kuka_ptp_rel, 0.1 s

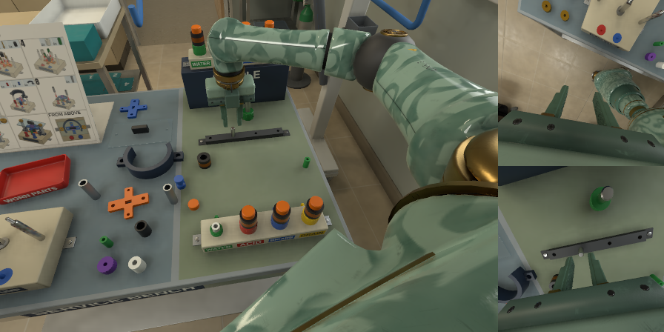R joints 81 49 -79 83 113 -105 96, 542 -321 921, 1 0 -100, -49 -87 -1, 27. L joints 101 75 -78 117 145 -130 -111, 399 366 1082, 0 0 -100, -35 -94 0, 47. Torso joints 329. Base. Head -39 52. Camera 129 -47 1357, 48 -38 -79, -63 -78 0

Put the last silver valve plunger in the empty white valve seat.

R: PTP_REL {A1 -0.06, A2 -0.22, A3 -0.01, A4 -0.59, A5 0.46, A6 -0.09, A7 -0.11}
